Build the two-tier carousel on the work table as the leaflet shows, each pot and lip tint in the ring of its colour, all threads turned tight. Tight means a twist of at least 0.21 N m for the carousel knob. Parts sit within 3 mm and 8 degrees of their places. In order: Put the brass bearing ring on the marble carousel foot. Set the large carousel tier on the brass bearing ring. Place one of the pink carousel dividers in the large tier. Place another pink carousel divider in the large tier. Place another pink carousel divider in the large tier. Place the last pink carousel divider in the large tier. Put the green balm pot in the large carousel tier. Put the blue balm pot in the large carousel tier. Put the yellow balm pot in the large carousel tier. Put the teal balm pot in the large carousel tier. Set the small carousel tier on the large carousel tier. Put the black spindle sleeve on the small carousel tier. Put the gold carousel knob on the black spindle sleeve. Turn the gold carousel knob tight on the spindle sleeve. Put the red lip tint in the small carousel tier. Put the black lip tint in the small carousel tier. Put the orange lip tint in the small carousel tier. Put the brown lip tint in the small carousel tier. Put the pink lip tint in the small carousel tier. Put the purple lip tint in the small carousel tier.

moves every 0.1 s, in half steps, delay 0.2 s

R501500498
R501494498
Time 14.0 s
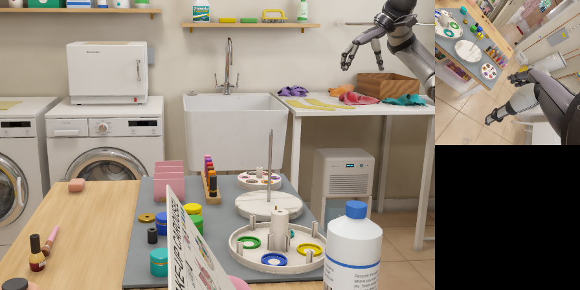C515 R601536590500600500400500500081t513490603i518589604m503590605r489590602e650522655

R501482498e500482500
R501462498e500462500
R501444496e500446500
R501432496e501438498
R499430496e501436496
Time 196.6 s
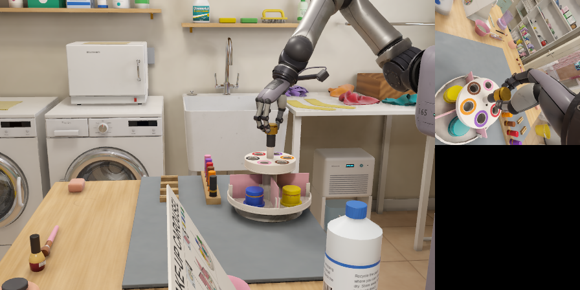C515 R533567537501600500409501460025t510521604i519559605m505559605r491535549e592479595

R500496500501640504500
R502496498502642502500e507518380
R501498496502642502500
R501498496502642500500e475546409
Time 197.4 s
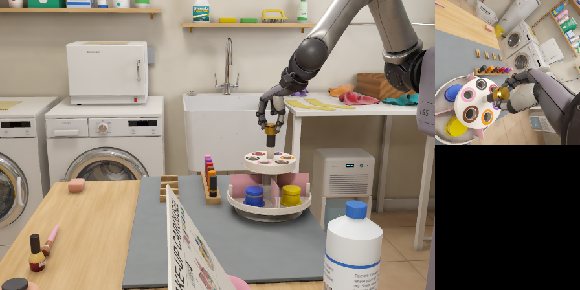C515 R533567537499600499447500585026t513520605i519558605m505558605r491536547e593484558

R504498497502620498500t501505499i500499500m500498500e446566473
R504498497502590498500t501500500i500501500m500501500
R504498497502556498500t501498500i500502500m500502500
R504498497t501497500i500503500m500503499
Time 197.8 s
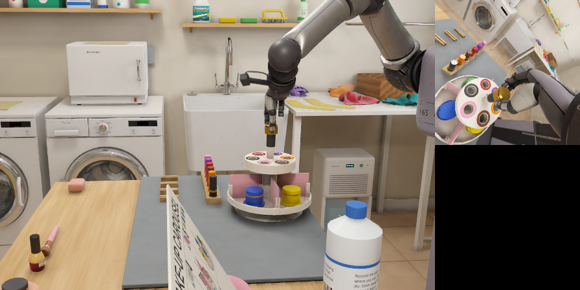C515 R533567537499600500517501599026t512520604i520559605m505558605r491537547e585494553

Rt501496500i500504500m500503500
Ri500502500
Rt500498500i500501500m500502500r500498503
Ri500501500r500499504
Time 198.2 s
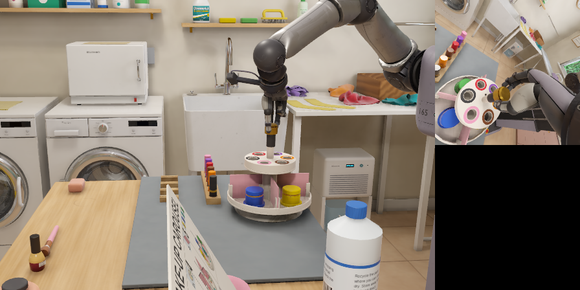C515 R533567537500600500534500594033t513516605i520562605m505562605r491537547e583496553

Rr500499504
R502498500500490500500r500499505
R502498500500476500500
R502498500500444500500r500499503
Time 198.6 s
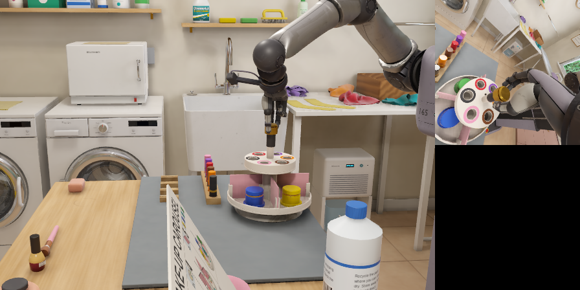C515 R533567537500600500533500594036t513515605i520563605m505563605r491535552e583496553

R504500499498410500500e540452514
R504498499500382500500r500500501
R504498499500368500500e554432541
R504496499500362500500
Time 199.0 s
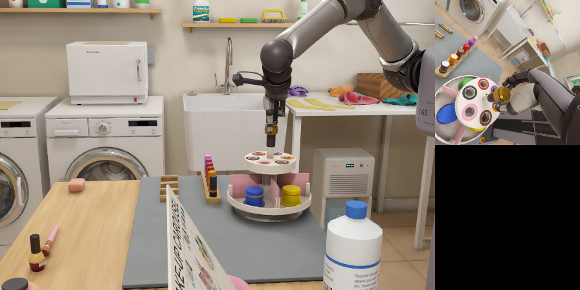C515 R532567537500600500502500600036t513515605i520563605m505563605r491534555e589490554

R504498497500360500500e544438567
R504498497500358500500
R506498497500358500500e525454589
R506498497500358500500
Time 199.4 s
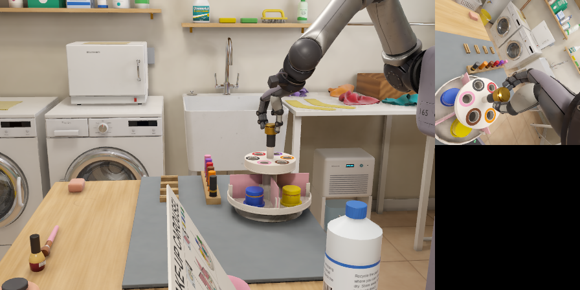C515 R532567537500600500433500575036t513515605i520563605m505563605r491534555e596480564

R506498497500360500500e498480613
R506500497498362500500
R506500497498366500500
R504500497498372502500
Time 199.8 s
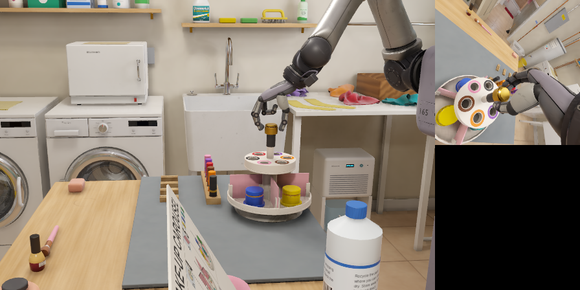C515 R533566537501600501400501506036t513515605i520563605m505563605r491534555e597475580

R502498498498380502500
R500498498498386502500e416632678
R498498500498388502500
R497498505498386502500
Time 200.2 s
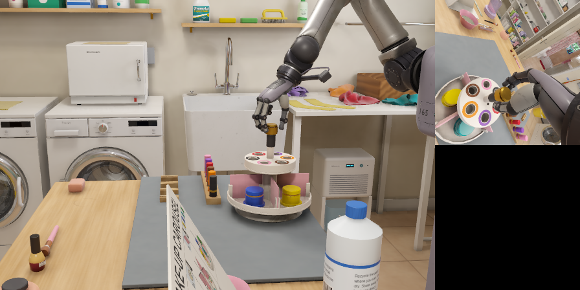C515 R533567537501600500420501440036t513515605i520563605m505563605r491534555e586486606

R497498505498380502500
R499498504498372502500
R500498502498364502500
R500496500498360500500
